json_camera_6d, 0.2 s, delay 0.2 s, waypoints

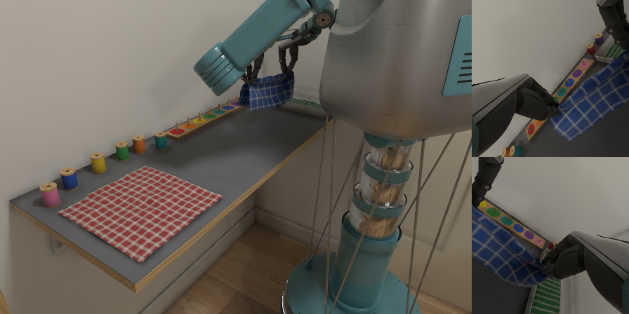R 179 -304 1214, -4 88 48, -69 -37 62, 0, tips 15 38 125, 21 51 126, 4 51 127. L 45 -246 1097, -4 88 48, 70 37 -62, 0, tips 15 -39 125, 22 -51 126, 6 -50 125. Base. Camera 461, 3 -88 -47
{"right": {"position": [0.179, -0.304, 1.214], "rotation": [-0.720, 0.308, -0.622, -0.693, -0.365, 0.621], "gripper": 0.000, "thumb": [0.015, 0.038, 0.125], "index": [0.021, 0.051, 0.126], "middle": [0.004, 0.051, 0.127]}, "left": {"position": [0.045, -0.246, 1.097], "rotation": [0.717, -0.308, 0.626, 0.696, 0.368, -0.617], "gripper": 0.000, "thumb": [0.015, -0.039, 0.125], "index": [0.022, -0.051, 0.126], "middle": [0.006, -0.050, 0.125]}, "base": [0.000, 0.000, 0.000]}

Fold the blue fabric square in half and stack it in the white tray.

{"right": {"position": [0.179, -0.304, 1.214], "rotation": [-0.716, 0.307, -0.627, -0.698, -0.364, 0.617], "gripper": 0.000, "thumb": [0.020, 0.077, 0.104], "index": [0.019, 0.027, 0.113], "middle": [0.005, 0.035, 0.118]}, "left": {"position": [0.045, -0.246, 1.097], "rotation": [0.715, -0.309, 0.627, 0.698, 0.367, -0.615], "gripper": 0.000, "thumb": [0.021, -0.079, 0.104], "index": [0.018, -0.024, 0.112], "middle": [0.005, -0.038, 0.118]}, "base": [0.000, 0.000, 0.000]}
